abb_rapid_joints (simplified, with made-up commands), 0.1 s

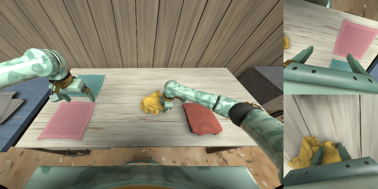R joints 59 31 -77 87 88 -96 -4, 472 -158 797, 1 1 -100, -100 4 -1, 47. L joints 84 66 -80 122 120 -112 91, 399 299 1001, 2 1 -100, 0 100 1, 110. Torso joints 352. Base. Head 0 52. Camera 134 0 1381, 62 0 -79, 0 -100 0
T_ROB_R: MoveAbsJ [58.7,30.8,-77.0,86.7,87.5,-95.9,-4.3], v10, fine, tool0;
T_ROB_R: g_MoveTo 46.6;
T_ROB_L: MoveAbsJ [83.9,66.3,-79.9,121.9,120.4,-111.6,91.2], v10, fine, tool0;
T_ROB_L: g_MoveTo 110.0;
Set_torso [351.8];
Set_base [0.0,0.0,0.0];
Set_head [0.0,52.1];

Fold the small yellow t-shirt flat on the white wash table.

T_ROB_R: MoveAbsJ [58.4,30.2,-77.0,85.0,87.8,-95.6,-5.6], v80, fine, tool0;
T_ROB_R: g_MoveTo 47.0;
T_ROB_L: MoveAbsJ [84.0,66.1,-79.9,121.6,120.6,-111.8,91.2], v20, fine, tool0;
Set_base [0.2,-0.2,0.0];
